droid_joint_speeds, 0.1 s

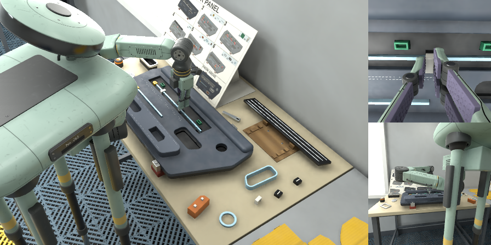R joints -62 99 75 128 74 96 -50, 586 -24 906, 0 0 -100, -32 -95 0, 11. Torso joints 619. Base. Camera -319 -746 1903, 57 45 -69, 62 -78 0

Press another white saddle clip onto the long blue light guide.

[0.00, 0.00, 0.00, 0.00, 0.00, 0.00, 0.00, 1.00, 0.000, 0.000, 0.000, 0.00]
